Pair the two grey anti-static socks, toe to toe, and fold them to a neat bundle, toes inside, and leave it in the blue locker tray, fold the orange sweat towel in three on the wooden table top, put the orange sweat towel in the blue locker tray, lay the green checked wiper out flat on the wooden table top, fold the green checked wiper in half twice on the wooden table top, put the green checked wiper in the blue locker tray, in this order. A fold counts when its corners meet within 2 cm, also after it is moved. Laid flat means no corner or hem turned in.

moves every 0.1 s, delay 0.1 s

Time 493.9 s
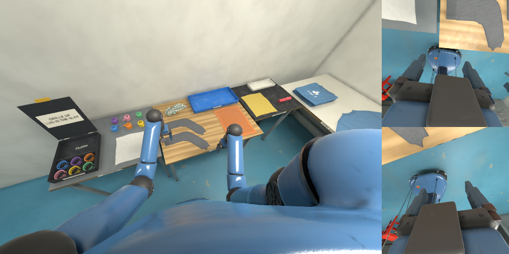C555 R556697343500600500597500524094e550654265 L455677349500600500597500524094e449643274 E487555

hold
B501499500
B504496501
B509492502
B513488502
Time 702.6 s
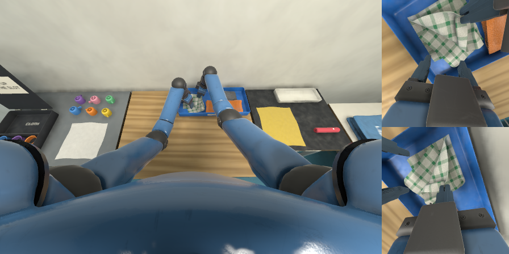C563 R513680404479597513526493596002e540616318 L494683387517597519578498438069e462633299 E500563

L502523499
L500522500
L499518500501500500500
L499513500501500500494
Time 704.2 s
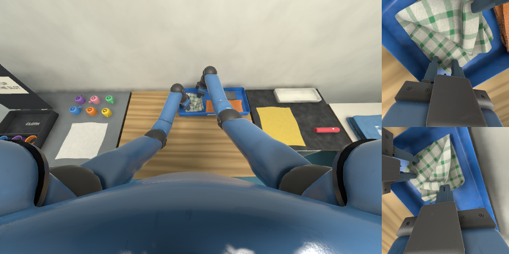C563 R513680404479597513526493596002e540616318 L491693389520596518573498432035e460632301 E500563

hold
hold
L501504500
L503504500
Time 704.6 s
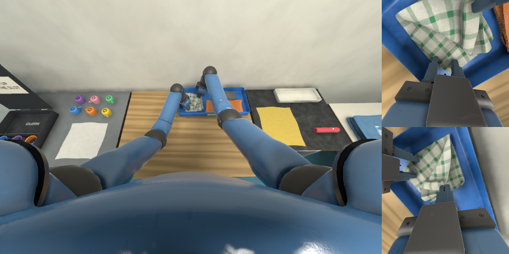C563 R513680404479597513526493596002e540616318 L492693389520596518573498432035e460632301 E500563

L505503499
L505501499
L504493499
L502485499499500501507
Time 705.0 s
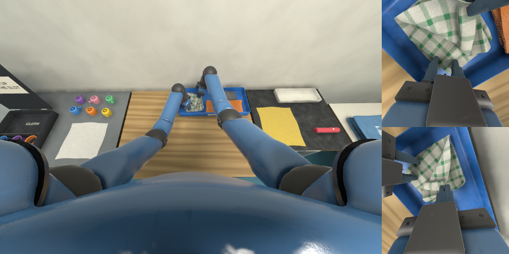C563 R513680404479597513526493596002e540616318 L493692389520596518573498432035e461632301 E500563

L498483497497502504500
L496486494493504507500
L494491491489505511500
L492495489487506514500
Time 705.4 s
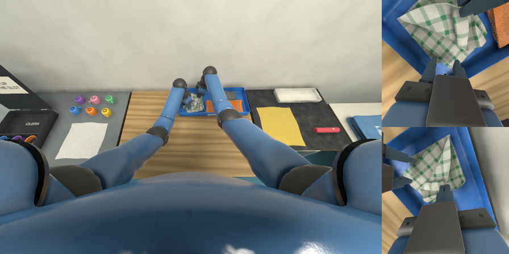C563 R513680404479597513526493596002e541616318 L492687387513599510570498429042e463630303 E500563

L492496490488506513500
L494497492491505510500
L497498495495503506500
hold
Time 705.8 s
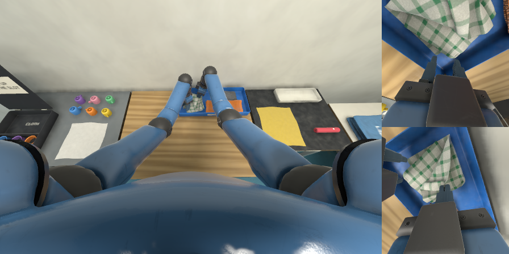C563 R513680404479597513526493596002e540616318 L489685383495600493565498424042e467621311 E500563

L500499500
hold
L500501500500499500508
L498508498499495501500
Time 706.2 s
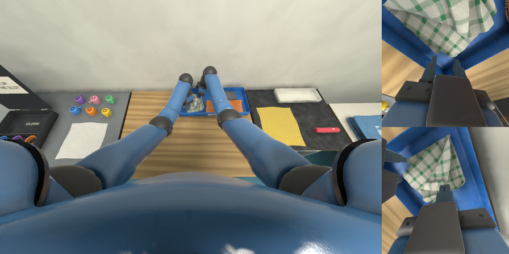C563 R513680404479597513526493596002e540616318 L489685383495600493565498424042e468621311 E500563

L496515497498491502500
L496515497499493502500
L498512499
L500511499
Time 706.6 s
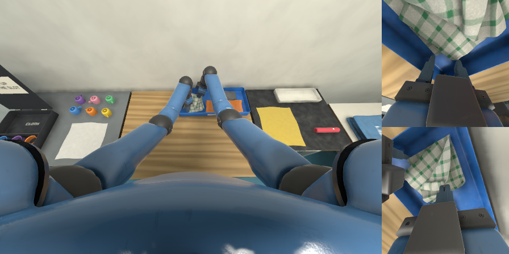C563 R513680404479597513526493596002e540616318 L488692382493599491571498430050e468619312 E500563

L500510500500500500494
L499506501500501500500
L498503502500502500490
L497503502499502500490
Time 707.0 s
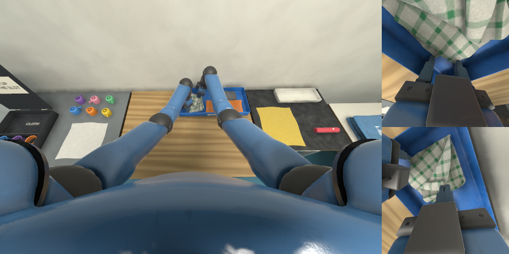C563 R513680404479597513526493596002e540616318 L488694383493599491570498429042e468618314 E500563

L496503502499501500490
L496503502500501500500
L496503502500501500490
L496503501499501500490
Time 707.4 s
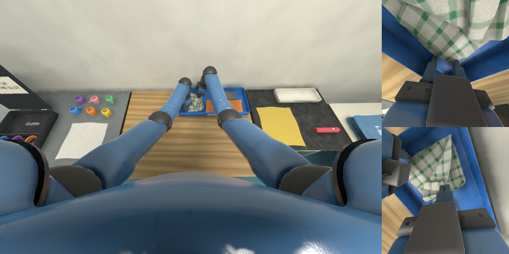C563 R513680404479597513526493596002e540616318 L486694384493599491569498428040e468616315 E500563

L496503501499501500500
L497503501499501500490
L497503501
L498503501
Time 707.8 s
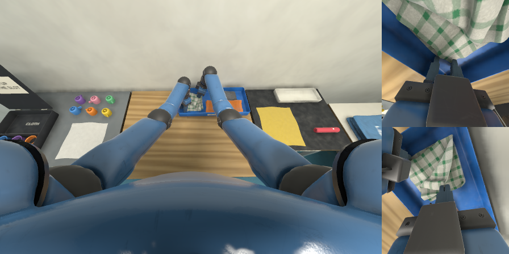C563 R513680404479597513526493596002e540616318 L485694385494599490568497427030e467614317 E500563

hold
hold
L499503499500500500497
hold
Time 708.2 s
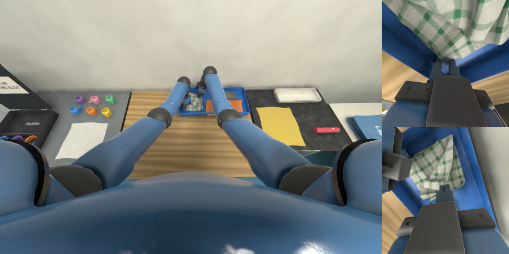C563 R513680404479597513526493596002e540616318 L485694385494599490568497427018e467614317 E500563

hold
L502502497500495501512
L505502496500490501522
L507502496500490501500
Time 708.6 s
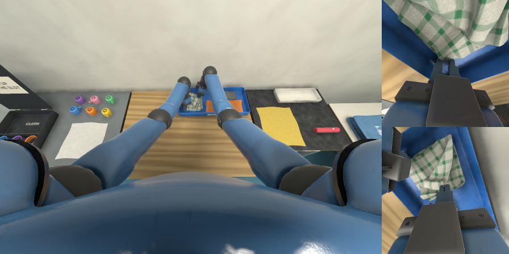C563 R513680404479597513526493596002e540616318 L486694384494599490573497432018e468615316 E500563

L507502495500493500532
L507502495500495500500
L507502496500496501525
L506502496500496501500
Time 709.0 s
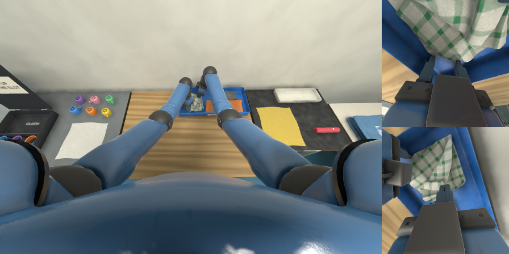C563 R513680404479597513526493596002e540616318 L489694383494599490579498439060e469616315 E500563

L506502496500497500500
hold
L501500498
L500490498
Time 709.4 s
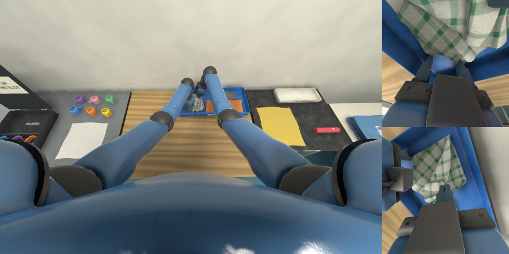C563 R513680404479597513526493596002e540616318 L491694382495599490581498441060e469617314 E500563

L500478499500499500490
L499473501500496500460
L497477503501491499500
L495486507502481497500
